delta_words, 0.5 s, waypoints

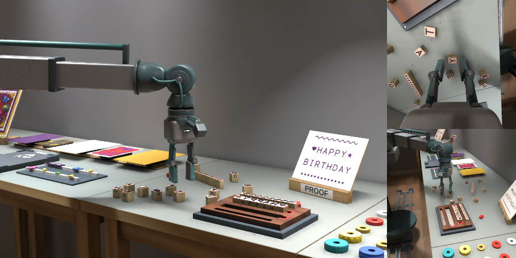R -29 314 1325, 0 100 -1, -86 0 -50, 33. Base. Camera 381, 0 15 99, 100 0 0

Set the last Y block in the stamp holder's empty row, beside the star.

R left 4 down 36 away 4 tipaway 0
